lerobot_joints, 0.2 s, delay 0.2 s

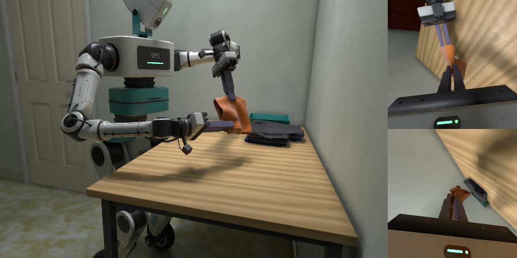R joints 22 32 -32 92 117 -36 -114, 555 -38 926, 45 89 -5, -72 34 -60, 10. L joints 99 30 -86 105 80 -77 -43, 519 34 1019, 40 -23 -89, -77 44 -46, 8. Torso joints 345. Base. Camera 997 -857 1120, -58 79 -22, 80 59 2
{"right_j1.pos": 22.5, "right_j2.pos": 32.4, "right_j3.pos": -32.2, "right_j4.pos": 92.1, "right_j5.pos": 116.9, "right_j6.pos": -35.8, "right_j7.pos": -114.5, "right_grip.pos": 8, "left_j1.pos": 98.8, "left_j2.pos": 30.0, "left_j3.pos": -85.9, "left_j4.pos": 105.2, "left_j5.pos": 79.9, "left_j6.pos": -76.9, "left_j7.pos": -42.9, "left_grip.pos": 6, "t1.pos": 344.9, "forward.pos": 0.0, "left.pos": 0.0, "turn_left.pos": 0.0}

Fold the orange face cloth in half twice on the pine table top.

{"right_j1.pos": 27.0, "right_j2.pos": 31.6, "right_j3.pos": -33.0, "right_j4.pos": 86.4, "right_j5.pos": 115.4, "right_j6.pos": -39.9, "right_j7.pos": -125.9, "right_grip.pos": 4, "left_j1.pos": 95.4, "left_j2.pos": 35.7, "left_j3.pos": -89.5, "left_j4.pos": 114.5, "left_j5.pos": 66.7, "left_j6.pos": -68.1, "left_j7.pos": -35.9, "left_grip.pos": 3, "t1.pos": 344.2, "forward.pos": 0.0, "left.pos": 0.0, "turn_left.pos": 0.0}
